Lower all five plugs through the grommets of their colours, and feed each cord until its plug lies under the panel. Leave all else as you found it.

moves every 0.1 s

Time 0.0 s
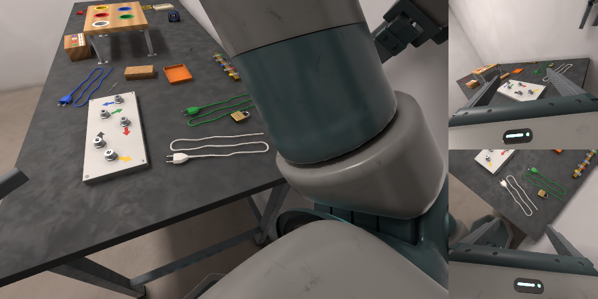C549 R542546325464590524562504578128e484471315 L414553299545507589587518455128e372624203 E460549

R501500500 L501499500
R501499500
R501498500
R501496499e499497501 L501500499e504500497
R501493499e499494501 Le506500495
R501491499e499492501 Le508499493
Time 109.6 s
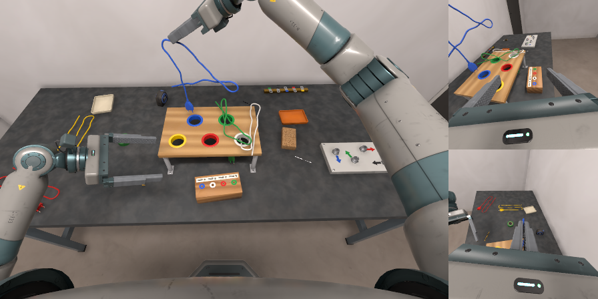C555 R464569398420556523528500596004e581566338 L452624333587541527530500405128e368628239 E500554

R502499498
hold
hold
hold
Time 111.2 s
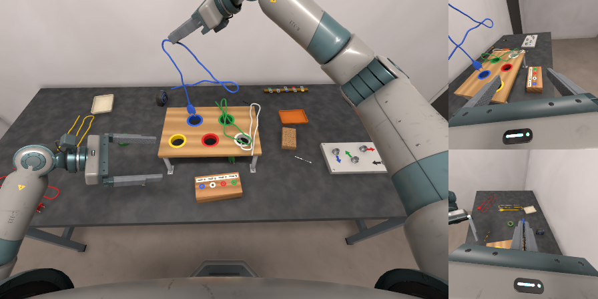C555 R464569398420556523528500596004e582566338 L452624332587541527530500405128e368628239 E500554

hold
hold
hold
hold
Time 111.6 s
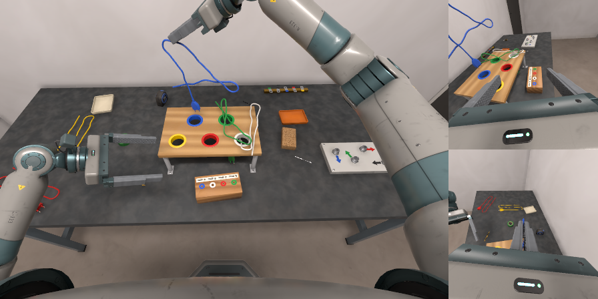C555 R464569398420556523528500596004e582566338 L452624332587541527530500405128e368628239 E500554

hold
hold
hold
hold
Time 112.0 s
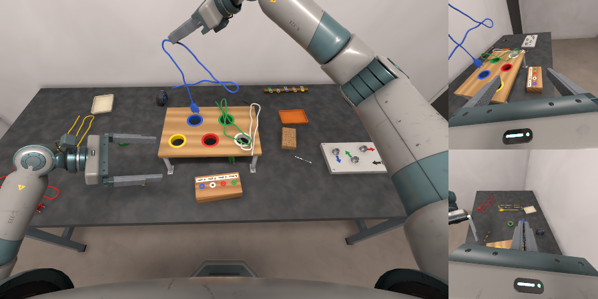C555 R464569398420556523528500596004e582566338 L452624332587541527530500405128e368628239 E500554

hold
hold
hold
hold
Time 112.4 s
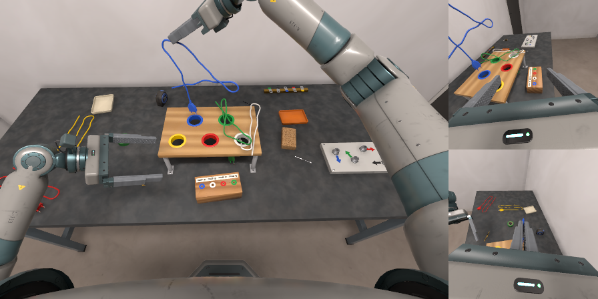C555 R464569398420556523528500596004e582566338 L452624332587541527530500405128e368628239 E500554

hold
hold
hold
hold
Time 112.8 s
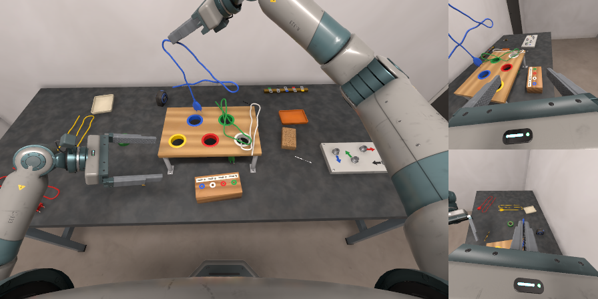C555 R464569398420556523528500596004e582566338 L452624332587541527530500405128e368628239 E500554

hold
hold
hold
hold
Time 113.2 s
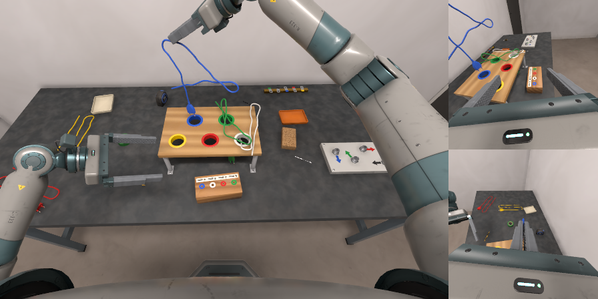C555 R464569398420556523528500596004e582566338 L452624333587541527530500405128e368628239 E500554

hold
hold
hold
hold
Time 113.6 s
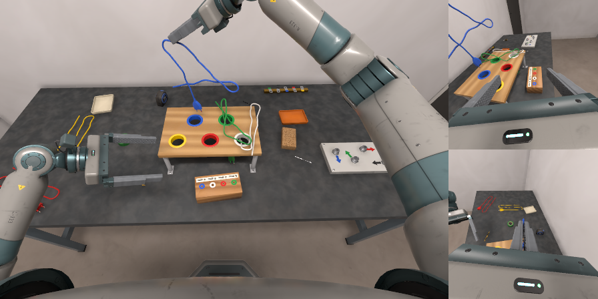C555 R464569398420556523528500596004e582566338 L452624332587541527530500405128e368628239 E500554

hold
hold
hold
hold
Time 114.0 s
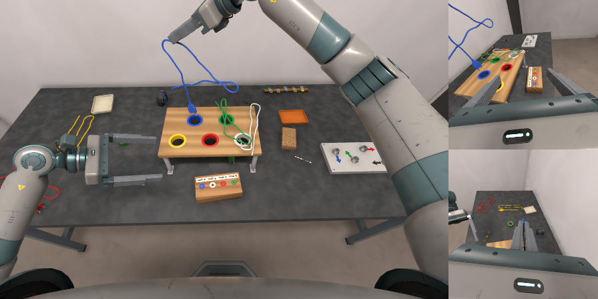C555 R464569398420556523528500596004e582566338 L452624332587541527530500405128e368628239 E500554

hold
hold
hold
hold
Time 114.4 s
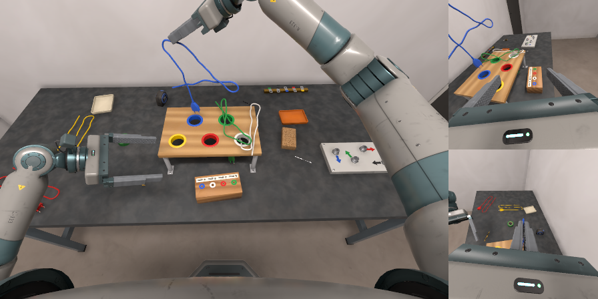C555 R464569398420556523528500596004e582566338 L452624332587541527530500405128e368628239 E500554

hold
hold
hold
hold
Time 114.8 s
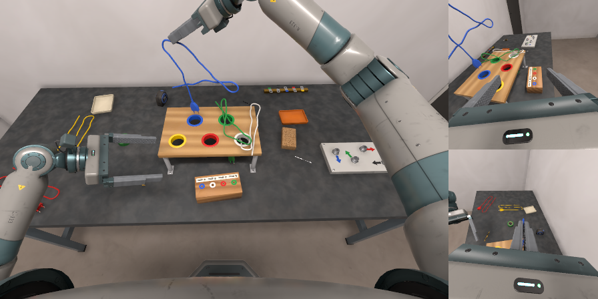C555 R464569398420556523528500596004e582566338 L452624332587541527530500405128e368628239 E500554

hold
hold
hold
hold
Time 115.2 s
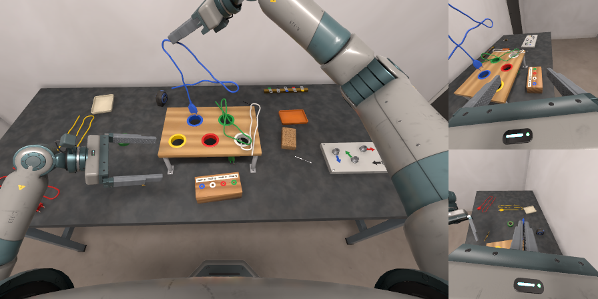C555 R464569398420556523528500596004e582566338 L452624332587541527530500405128e368628239 E500554

hold
hold
hold
hold
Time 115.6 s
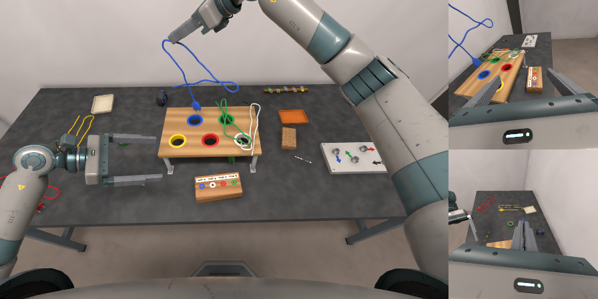C555 R464569398420556523528500596004e582566338 L452624332587541527530500405128e368628239 E500554

hold
hold
hold
hold
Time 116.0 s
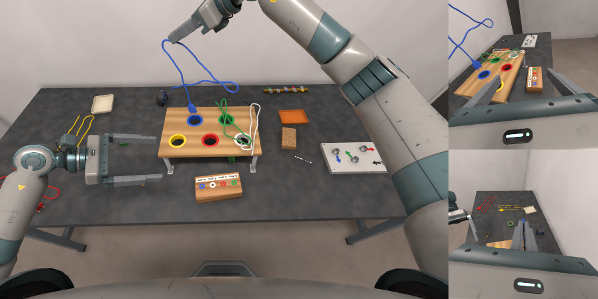C555 R464569398420556523528500596004e582566338 L452624332587541527530500405128e368628239 E500554

hold
hold
hold
hold
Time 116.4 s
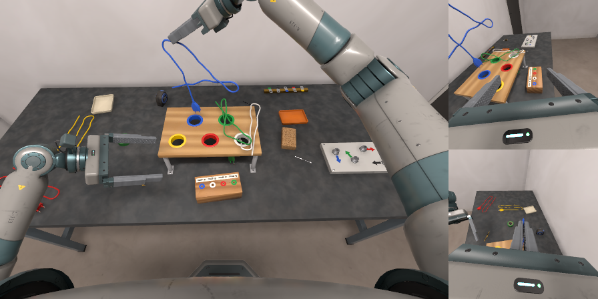C555 R464569398420556523528500596004e582566338 L452624333587541527530500405128e368628239 E500554

hold
hold
hold
hold
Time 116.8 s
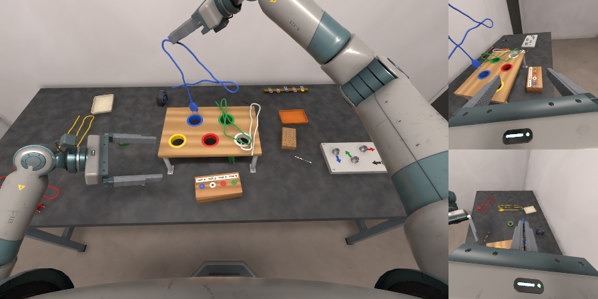C555 R464569398420556523528500596004e582566338 L452624332587541527530500405128e368628239 E500554

hold
hold
hold
hold
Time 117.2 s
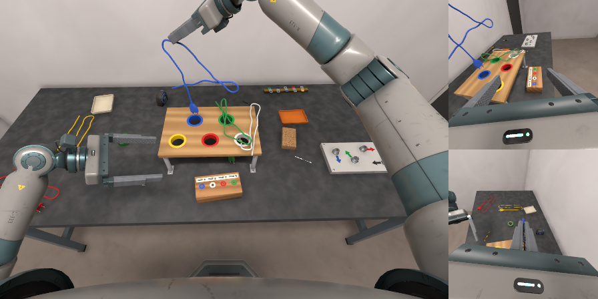C555 R464569398420556523528500596004e582566338 L452624333587541527530500405128e368628239 E500554

hold
hold
hold
hold
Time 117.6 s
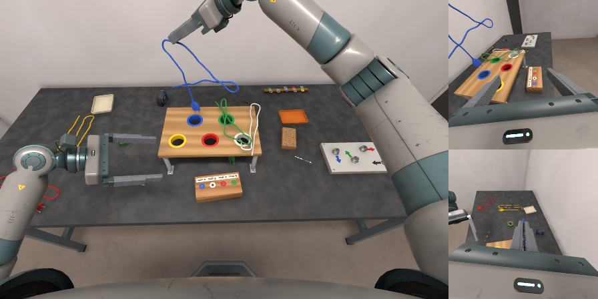C555 R464569398420556523528500596004e582566338 L452624332587541527530500405128e368628239 E500554

hold
hold
hold
hold
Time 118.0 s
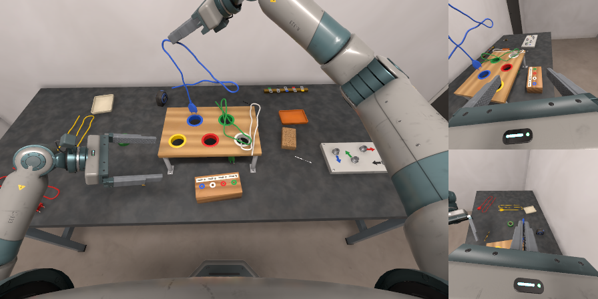C555 R464569398420556523528500596004e582566338 L452624332587541527530500405128e368628239 E500554

hold
hold
hold
hold
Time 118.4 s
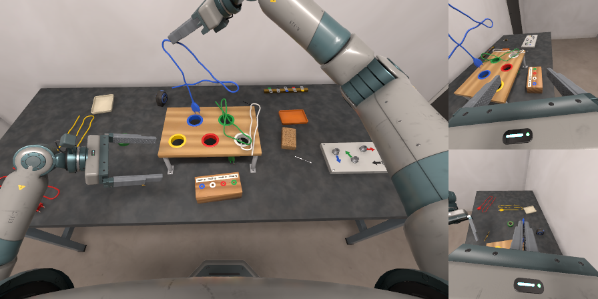C555 R464569398420556523528500596004e582566338 L452624332587541527530500405128e368628239 E500554

hold
hold
hold
hold
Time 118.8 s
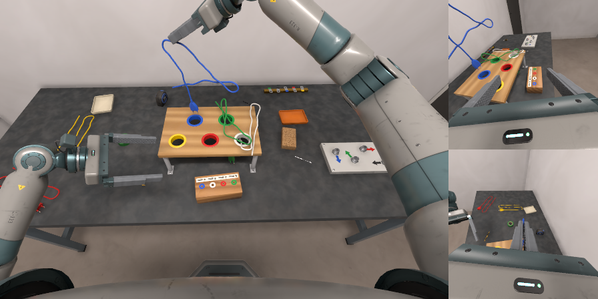C555 R464569398420556523528500596004e582566338 L452624332587541527530500405128e368628239 E500554

hold
hold
hold
hold
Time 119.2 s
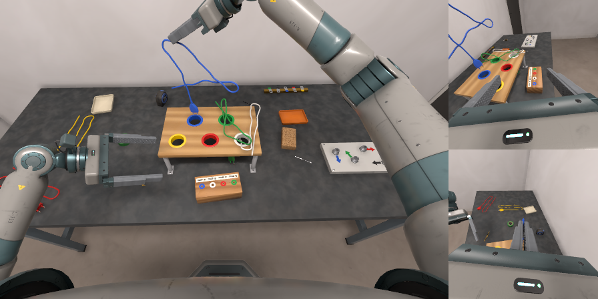C555 R464569398420556523528500596004e582566338 L452624332587541527530500405128e368628239 E500554

hold
hold
hold
hold
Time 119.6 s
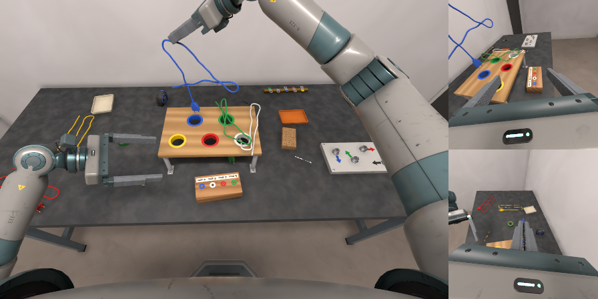C555 R464569398420556523528500596004e582566338 L452624332587541527530500405128e368628239 E500554

hold
hold
hold
hold
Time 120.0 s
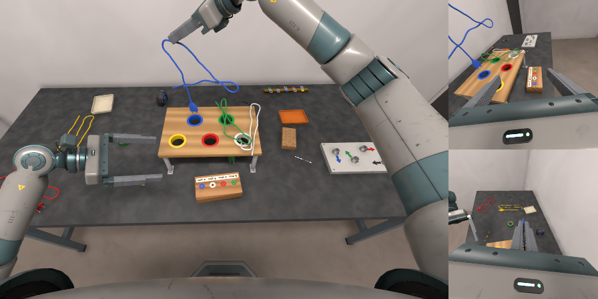C555 R464569398420556523528500596004e582566338 L452624332587541527530500405128e368628239 E500554

hold
hold
hold
hold
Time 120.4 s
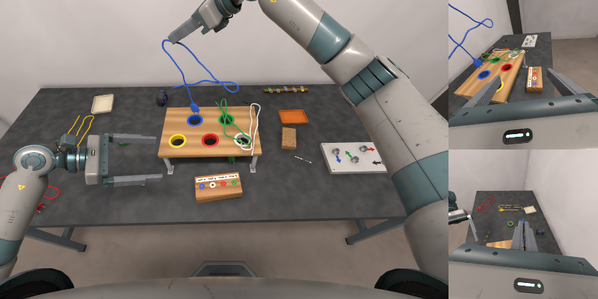C555 R464569398420556523528500596004e582566338 L452624333587541527530500405128e368628239 E500554

hold
hold
hold
hold
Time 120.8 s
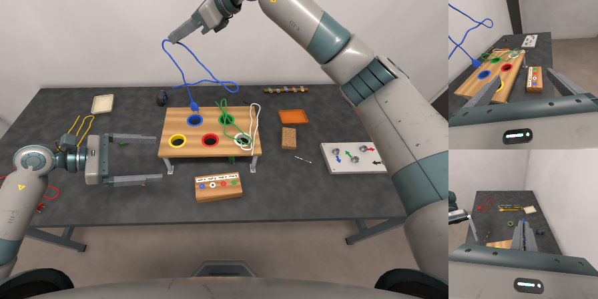C555 R464569398420556523528500596004e582566338 L452624332587541527530500405128e368628239 E500554

hold
hold
hold
hold
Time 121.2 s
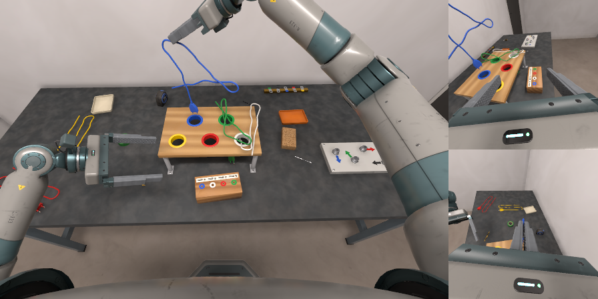C555 R464569398420556523528500596004e582566338 L452624332587541527530500405128e368628239 E500554

hold
hold
hold
hold
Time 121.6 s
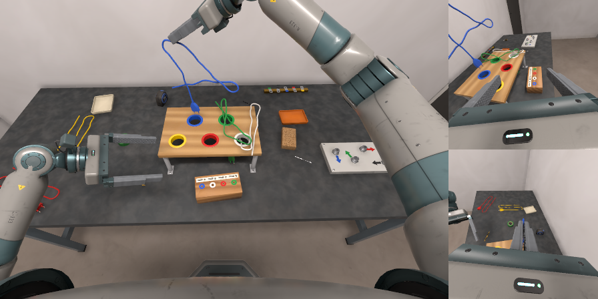C555 R464569398420556523528500596004e582566338 L452624332587541527530500405128e368628239 E500554

hold
hold
hold
hold
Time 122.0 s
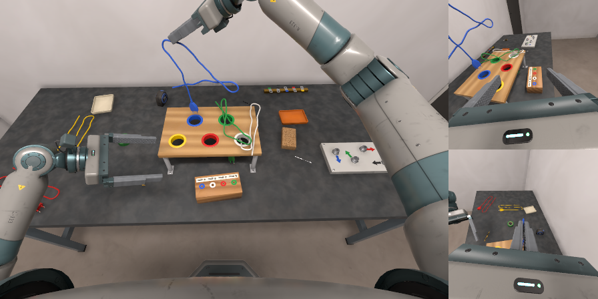C555 R464569398420556523528500596004e582566338 L452624332587541527530500405128e368628239 E500554

hold
hold
hold
hold
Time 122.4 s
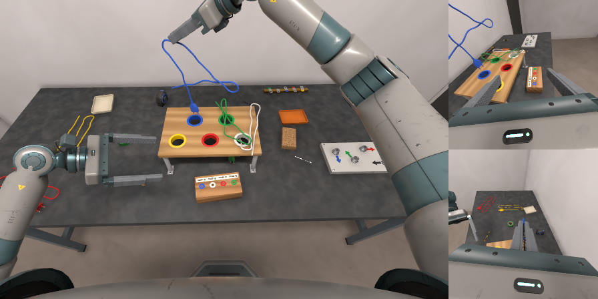C555 R464569398420556523528500596004e582566338 L452624332587541527530500405128e368628239 E500554

hold
hold
hold
hold
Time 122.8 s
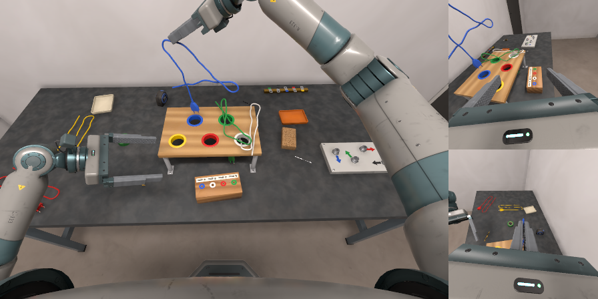C555 R464569398420556523528500596004e582566338 L452624332587541527530500405128e368628239 E500554

hold
hold
hold
hold
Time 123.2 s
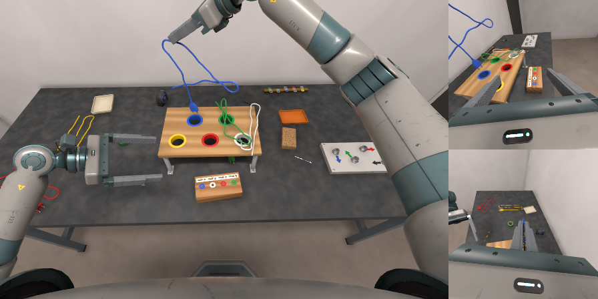C555 R464569398420556523528500596004e582566338 L452624332587541527530500405128e368628239 E500554

hold
hold
hold
hold
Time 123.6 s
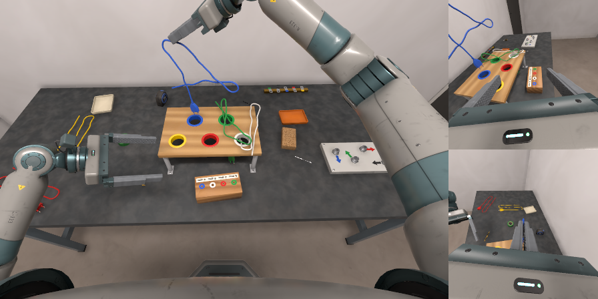C555 R464569398420556523528500596004e582566338 L452624332587541527530500405128e368628239 E500554

hold
hold
hold
hold
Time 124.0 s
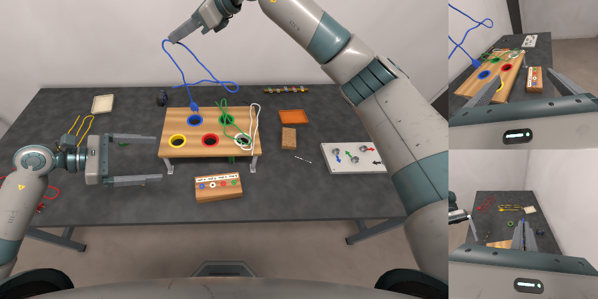C555 R464569398420556523528500596004e582566338 L452624332587541527530500405128e368628239 E500554

hold
hold
hold
hold
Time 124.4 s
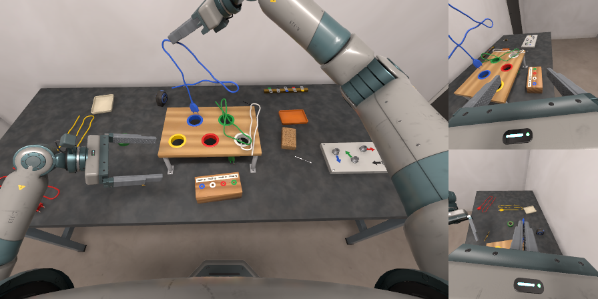C555 R464569398420556523528500596004e582566338 L452624332587541527530500405128e368628239 E500554

hold
hold
R501500498
R501501498
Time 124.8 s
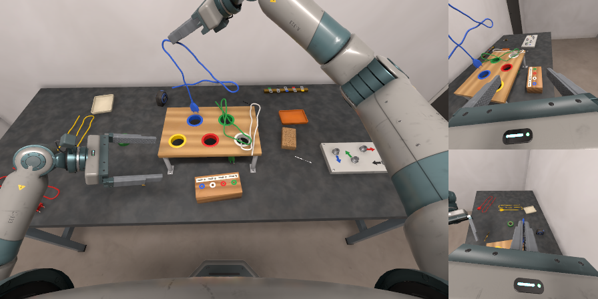C555 R464569398420556523528500596004e582566338 L452624333587541527530500405128e368628239 E500554

R500503498
R500504498
R499505498
R499506498
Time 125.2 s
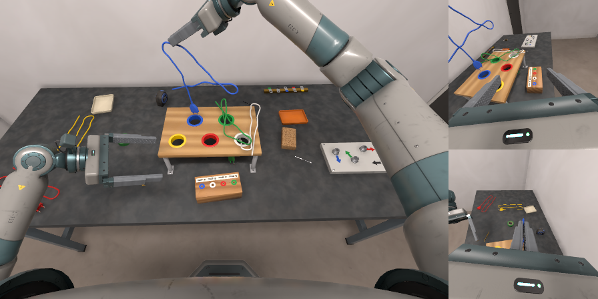C555 R463571398420556523528500596004e581567338 L452624333587541527530500405128e368628239 E500554

R498506498
R498507498
R498507498
R499508498
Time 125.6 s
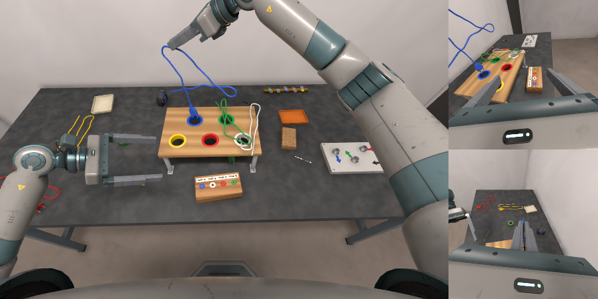C555 R462574398420556523528500596004e581569338 L452624333587541527530500405128e368628239 E500554

R500512498
R501518499
R502527499
R502533499
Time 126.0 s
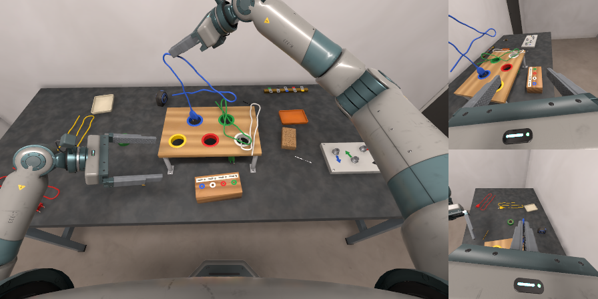C555 R462581398420556523528500596004e581572337 L452624333587541527530500405128e368628239 E500554

R502538499
R500539500500501499500
R493540503499501497500
R483539506498501494500
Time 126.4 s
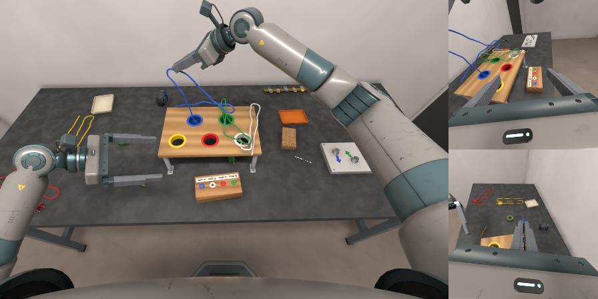C555 R461594399421557523528500596004e581580335 L452623333587541527530500405128e368628239 E500554

R473540510498500491500
R468540512498500489500
R467540513497500487500
R470540512497501486500
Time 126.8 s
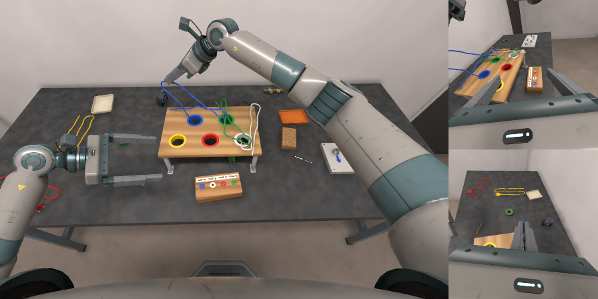C555 R450609403429568520528501596004e567579337 L452624332587541527530500405128e368628239 E500554

R476539511496501483500
R483537510496501481500
R488536508495500479500
R492535507495500478500
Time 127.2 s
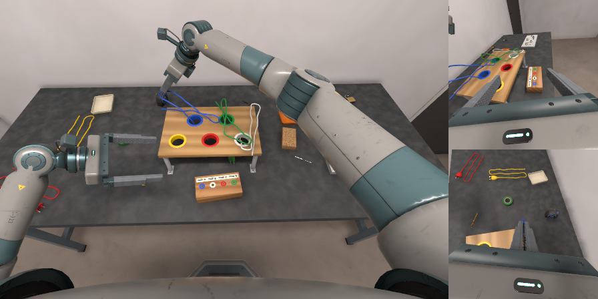C555 R444622407445582515528501596004e546573338 L452624332587541527530500405128e368628239 E500554

R497533504495500478500
R503529502496501480500
R516521497497501485500
R529515493498501491500
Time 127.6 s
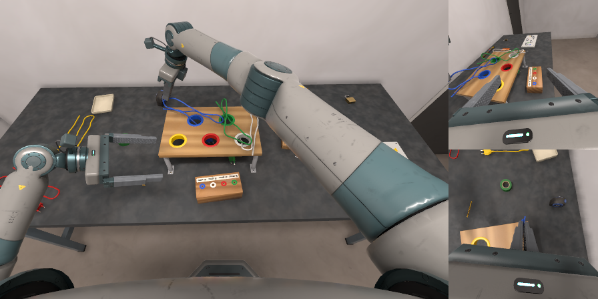C555 R445632408463592511528500596004e525565335 L452624332587540527530500405128e369628239 E500554

R542509489
R548506487
R546506485500500502500
R541507486500499505500
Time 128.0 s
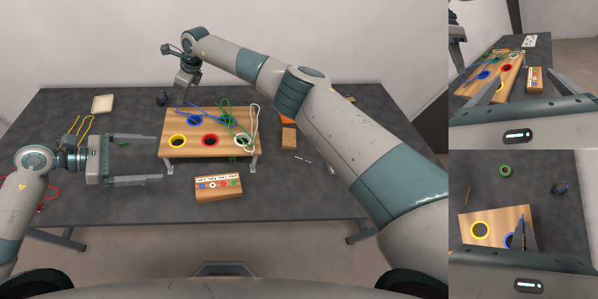C555 R459634404464593511529499596004e543571338 L452623332587541527530500405128e368628239 E500554

R531510488502499510500
R522513491503499516500
R516516494505500520500
R514517495506500522500
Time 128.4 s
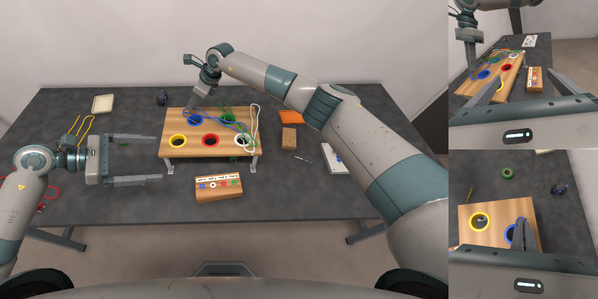C555 R467639402449585515528500596004e564581337 L452624332587541527530500405128e368628239 E500554

R512514496506500521500
R509512496505500518500
R505507497503500512500
hold
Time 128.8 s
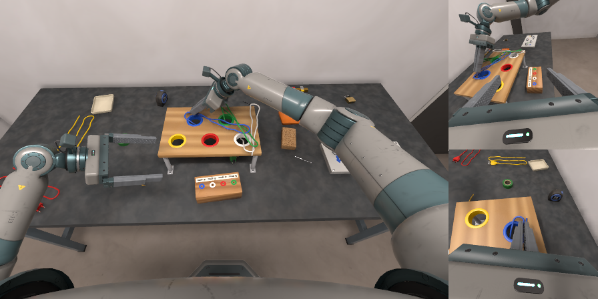C555 R469643401434573520528500596004e576594331 L452623333587541527530500405128e368628239 E500554

hold
R501499499
hold
hold
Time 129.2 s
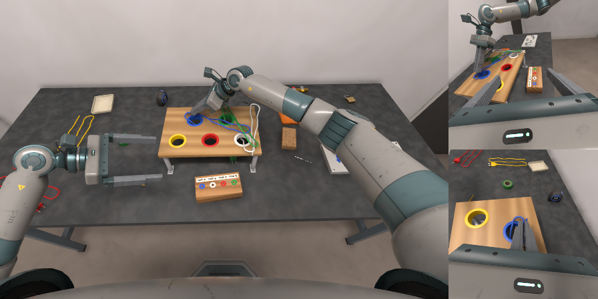C555 R469644401434572520528500596004e577595330 L452624333587541527530500405128e368628239 E500554

hold
R501499499500500501510
R501499499500500501503
R501499499500500500508
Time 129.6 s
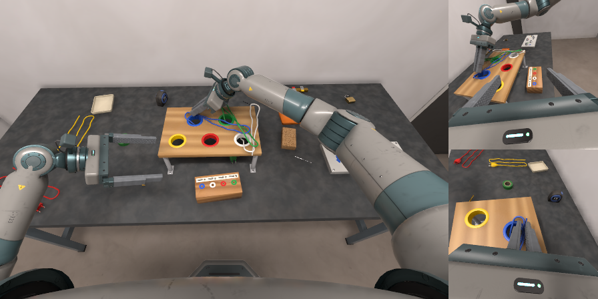C555 R469644401433572520528500596003e577595330 L452624333587541527530500405128e368628239 E500554

hold
hold
hold
R501498498500500500509
